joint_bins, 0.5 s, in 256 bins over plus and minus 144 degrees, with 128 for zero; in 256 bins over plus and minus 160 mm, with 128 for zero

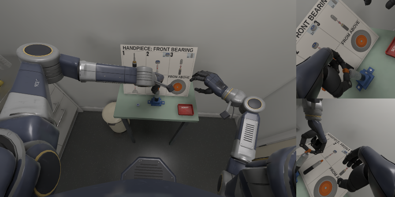R joints 84 16 -62 97 90 -68 -71, 494 -210 204, 51 49 -71, 50 50 71, 40, tips 15 19 124, 21 74 126, 4 74 125, -12 75 122, -27 77 109. L joints 18 83 -109 93 46 -53 70, 501 -27 140, 0 0 -100, -90 43 0, 2, tips 18 -34 106, 19 -58 108, 6 -43 64, -10 -41 57, -22 -41 52. Torso joints 697. Base. Head 3 58. Camera 102 2 693, 52 3 -85, 5 -100 0

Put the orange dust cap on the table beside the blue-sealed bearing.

128 129 127 128 128 129 129 107 128 128 128 128 128 128 128 128 128 128 128 128 128 128 128 128 131 130 129 131 127 127 0 128 128 128 128 128 128 128 127 128 128 127 127 128 127 127 126 128 128 128 128 128
